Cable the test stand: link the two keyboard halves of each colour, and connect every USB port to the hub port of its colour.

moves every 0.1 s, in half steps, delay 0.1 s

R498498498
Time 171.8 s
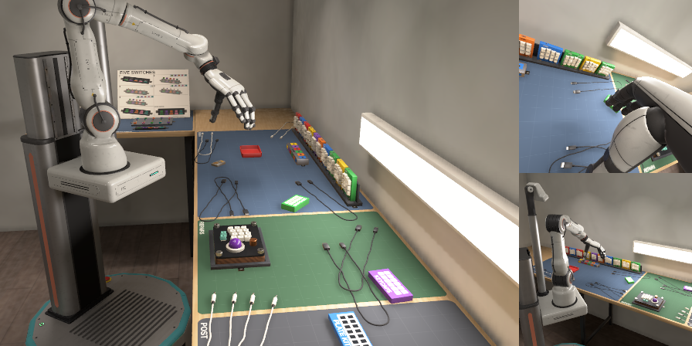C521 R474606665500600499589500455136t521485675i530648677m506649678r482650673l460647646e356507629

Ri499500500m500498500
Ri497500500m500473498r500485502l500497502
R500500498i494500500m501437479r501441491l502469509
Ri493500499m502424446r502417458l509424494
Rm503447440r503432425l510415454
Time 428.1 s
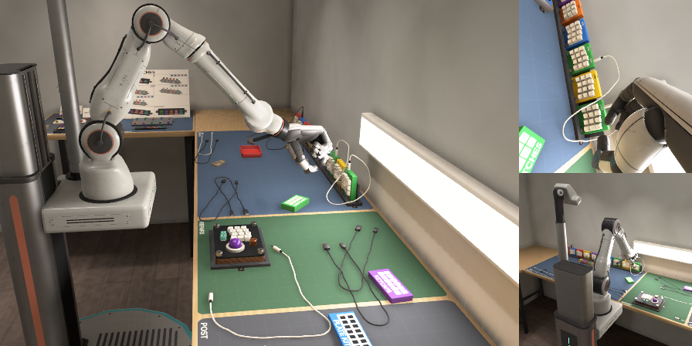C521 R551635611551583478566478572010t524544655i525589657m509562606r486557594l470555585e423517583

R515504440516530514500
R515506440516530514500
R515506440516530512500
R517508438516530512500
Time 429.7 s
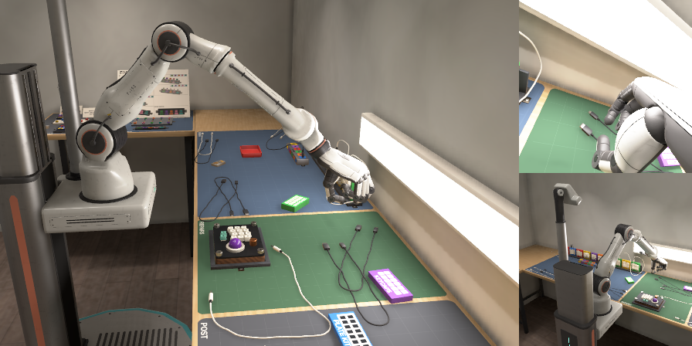C521 R567646562507600506598495479010t524544655i525589657m509562606r486557594l470555585e440528569

R538520445517530504500
R546524446514526500500
R547526458510518499500
R545524474504508496500
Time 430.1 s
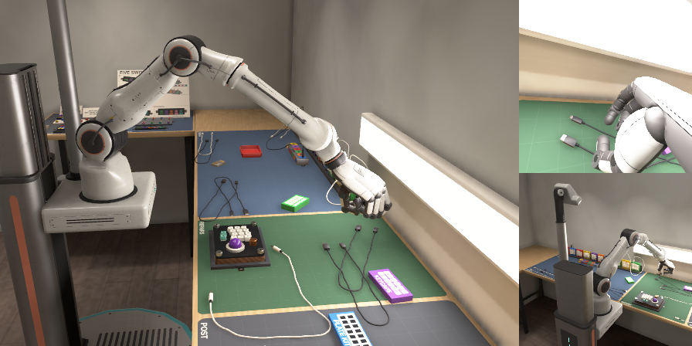C521 R576651551506598517591502459010t524544655i525589657m509562606r486557594l470555585e449536564

R533516490
R514506498
hold
R496498502498500498500
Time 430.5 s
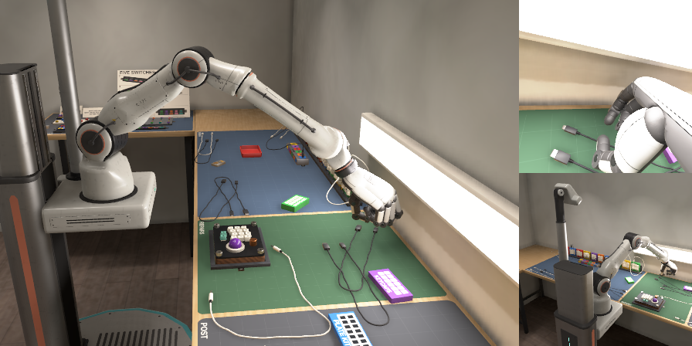C521 R582655549507598518591501458010t524544655i525589657m509562606r486557594l470555585e454543562

hold
hold
R507508521500498500500
R515520541500494500500
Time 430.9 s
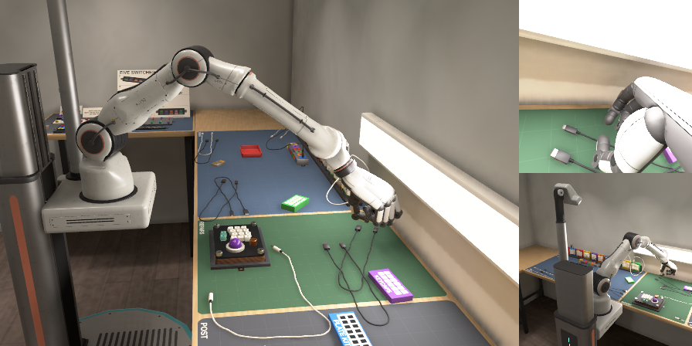C521 R582655549508598517591500458010t524544655i525589657m509562606r486557594l470555585e454543562

R516530548498492498500
R515532543498494498500
R510534533500494498500
R504532520500494498500
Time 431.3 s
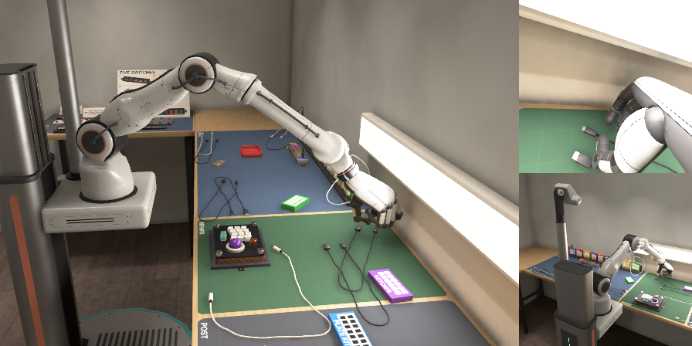C521 R586662559507598517593500462010t524544655i525589657m509562606r486557594l470555585e458548566

R501526508
R500520502
R498514500502500500500
R498506500
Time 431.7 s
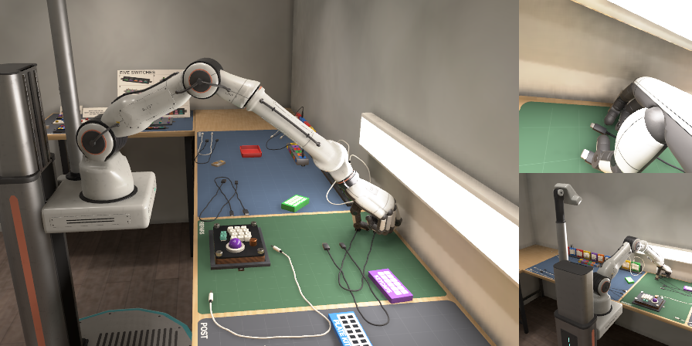C521 R586668561507598517593500465010t524544655i525589657m509562606r486557594l470555585e460552566

R498504500
hold
Rt501500500
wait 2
Rt500499500
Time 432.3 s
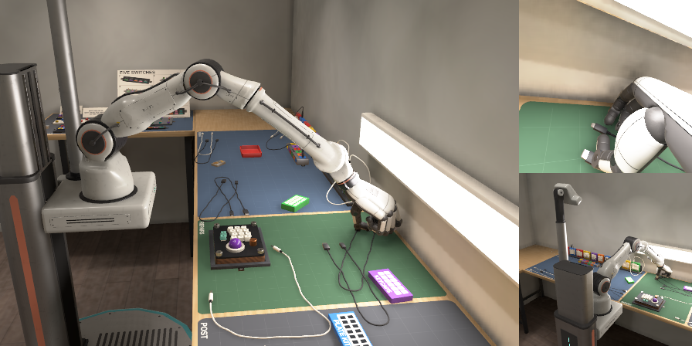C521 R586668561507598518594500465009t525545654i525589657m509562606r486557594l470555585e460552566

R496500500
hold
Rt500498501
hold
Rt500504501i501495500
hold
Ri501494500
Rt499503500i500494500
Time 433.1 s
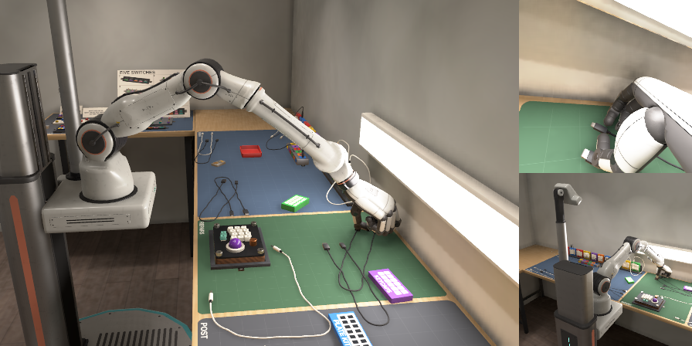C521 R586668561507598518594500465004t525548655i526586657m509562606r486557594l470555585e460552566

Rt499503500i500495500
Ri500494500
Rt500504500i501494500
Rt500500499i500499500
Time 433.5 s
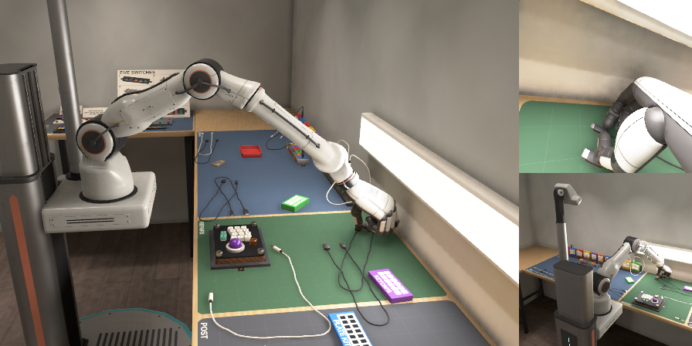C521 R586668561507598518594500465000t524551655i526580657m509562606r486557594l470555585e460552566

Rt501502498i501498498m500500499r500500499l501500499
Rt501503498i501496497m500500496r500501496l501501497
Rm500499495r500500496l501501496
Rt500505499m500500495r500500496l500500496
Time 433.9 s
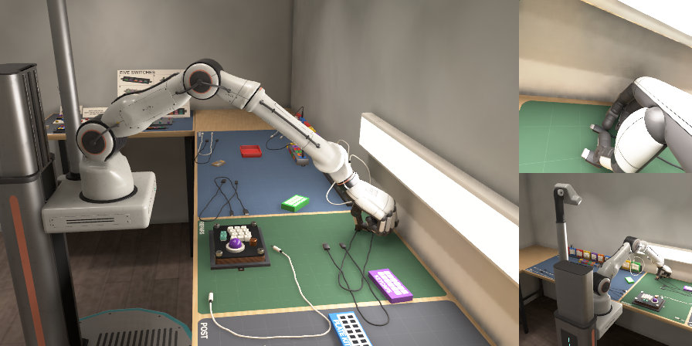C521 R586668561507598517594500465000t524551654i527578657m509562604r486557592l470555583e460552566

Rt500505498i500495497m500500495r500500496l500501496
Rt500503499i500496498m500500495r499500496
Rm500500496r499501496l501501497
R498494498t501506498i501495498m500501497l500501497
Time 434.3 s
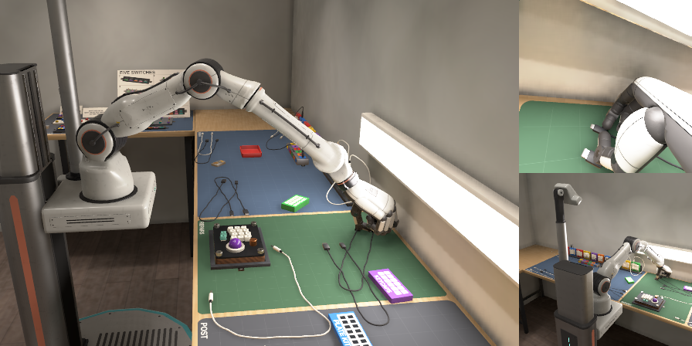C521 R586668561507598517594500465000t524551655i526578657m509561597r486557587l470557578e460552566

R498488498t501508497i501493496m500501497r500501497
R500476500i501492496m500501496r500501497l500501497
R500466500r500501497
R498470500m500501497r500502497l500501498
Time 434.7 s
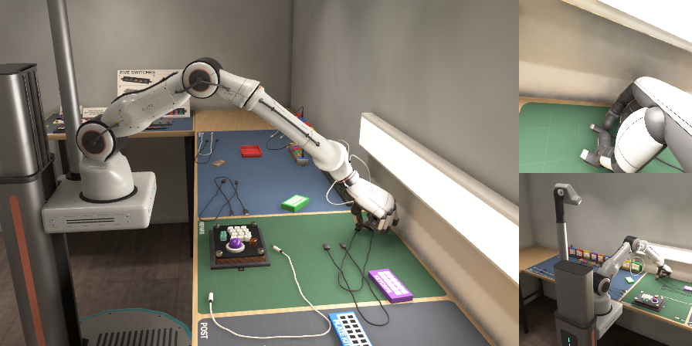C521 R586666561507598517593500464000t524551655i526578657m509563593r486558583l469558575e460551566

hold
R498496500
Rt501508496r499502499
hold
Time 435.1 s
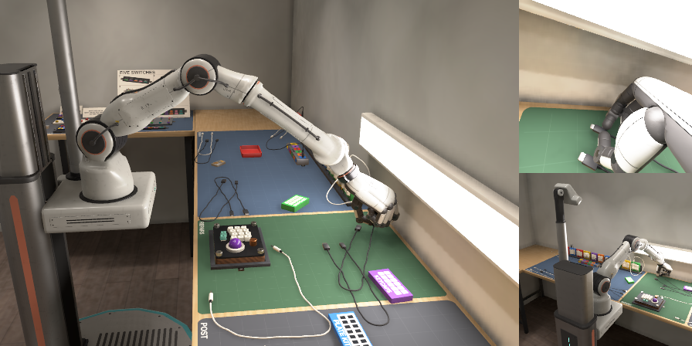C521 R586663561507598517593500465000t524551655i526578657m510564590r486560580l469559573e459549566

hold
hold
R498498502
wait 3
R498512500
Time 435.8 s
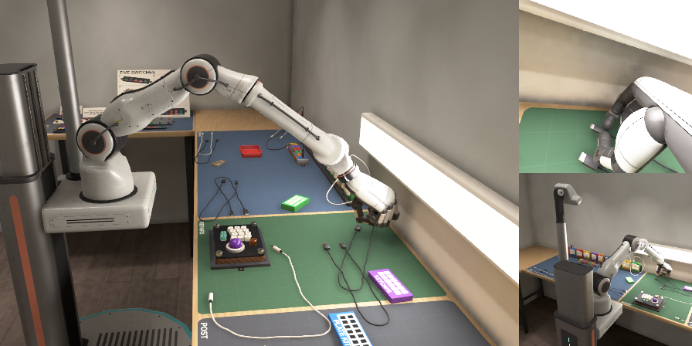C521 R586663561507598517593500465000t524551655i526578657m510564590r485561580l469559573e459549566

R498524500t501506498i501494497m500501499
R498526500
R498514500t501504498i501496498
R498506500t500501499i500499499m500499500
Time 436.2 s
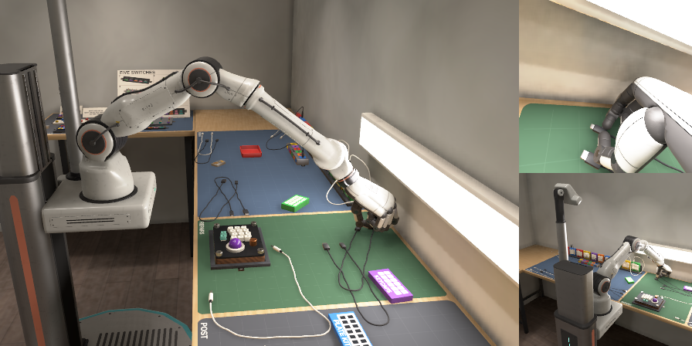C521 R586667561507598517594500465000t524551655i526578657m509564589r485561580l469559573e460551566

Rt500499500i500501500m500499501
Rt500498500i500502500
Rt500497500i500503500
Rt500494500i499508500m500499506r500500504l500500503
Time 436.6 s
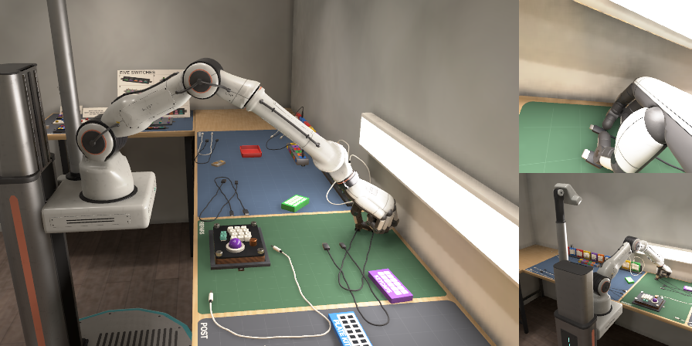C521 R586668561507598517594500465000t524550655i526579657m510564590r485561580l469559573e460552566

Rt500494500i499509500m500498510r500497508l500499505
Rt500497500m499498510r500498505l501498505
Rm499500508r500498507l502496505
Rm500501506r500498507l502497505
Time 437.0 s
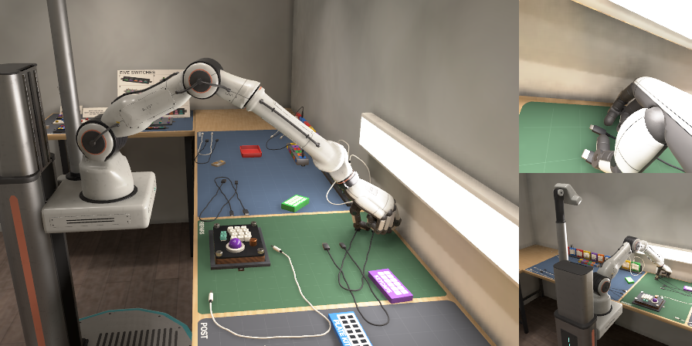C521 R586668561507598517594500465009t524544655i525589657m509561599r485559586l468558577e460552566

Ri500500499m500500503r501498505l501499506
Rm500500502r500500503l501500503
Rl500501502
Rr500500501
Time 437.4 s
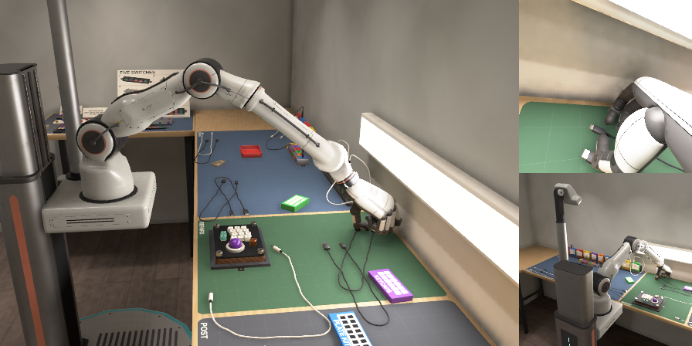C521 R586668561507598517594500465009t524544655i525589656m509561605r486557593l470555584e460552566

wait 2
R498490498
R498484498
R498476500
R496472500
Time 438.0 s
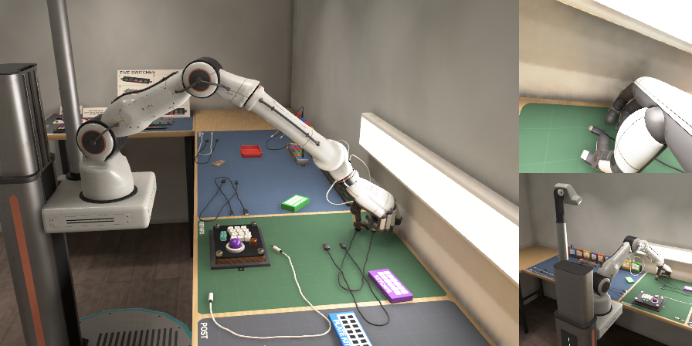C521 R586666561507598517594499465010t524544655i525589656m509562605r486557594l470556585e460551566

R490466499
R479462496
R461456491
R440452485
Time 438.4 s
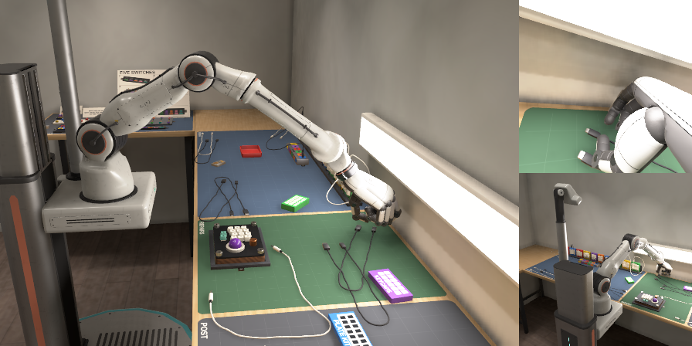C521 R584659561507598517593499464010t524544655i525589656m509562605r486557594l470556585e456546566

R425450481
R417452478
R414460470
R427470462
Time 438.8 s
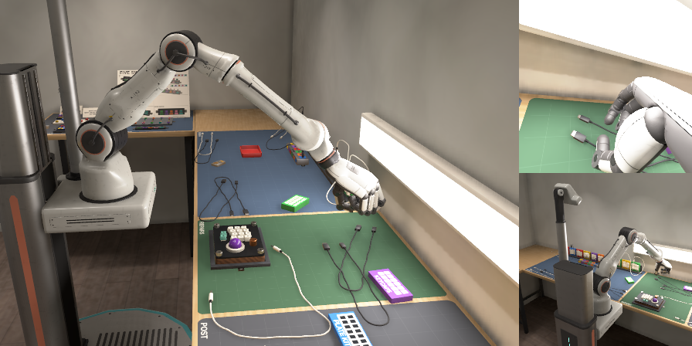C521 R570649557508598517593498464010t524544655i525589656m509562605r486557594l470556585e444532565

R488500469
R552526480
R581540490
R580532497
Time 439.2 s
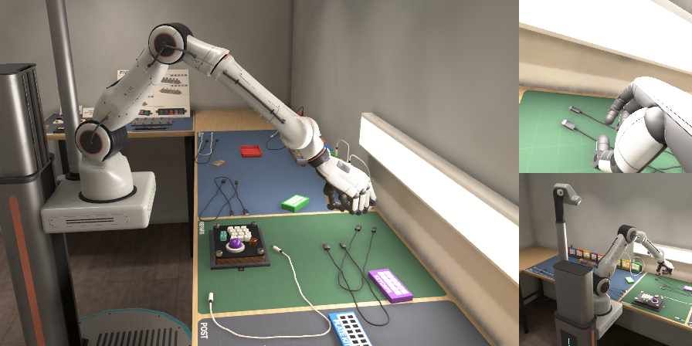C521 R566648551507598518594499465010t524544655i525589656m509562605r486557594l470556585e443530563

R563522503
R547514505
R524506501
hold
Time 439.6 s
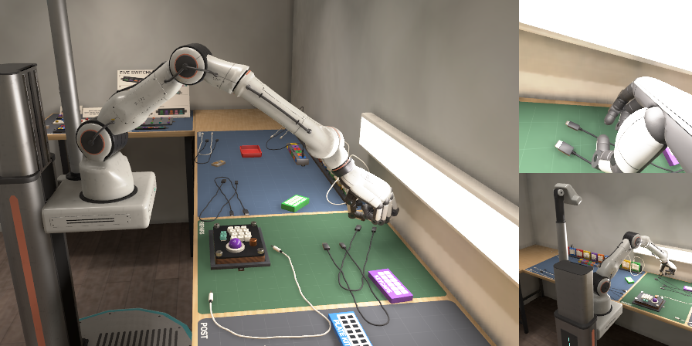C521 R581654551506598518594501465010t524544655i525589656m509562605r486557594l470556585e453542562

hold
hold
R507508521
R513520543500498500500
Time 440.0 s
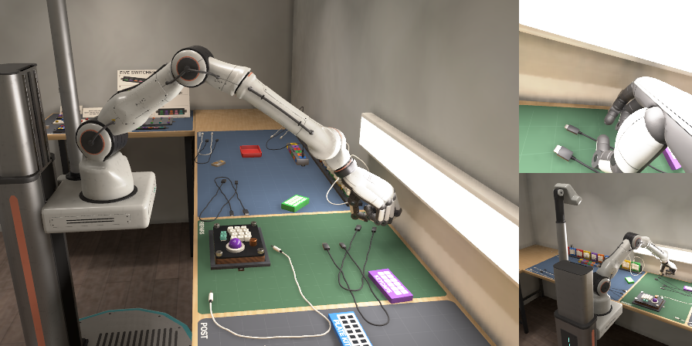C521 R582655550507598518594500465010t524544655i525589656m509562605r486557594l470556585e454543562

R514530551498496500500
R513532545
R510534531500498498500
R504532518
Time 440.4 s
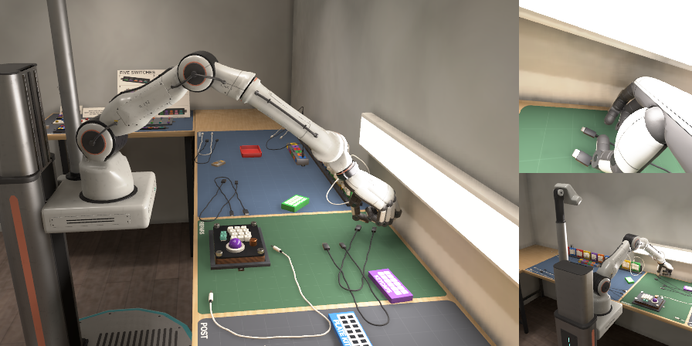C521 R585661560506598517594500466010t524544655i525589656m509562605r486557594l470556585e457547566

R501526508
R500518504
R498512500
R498508498
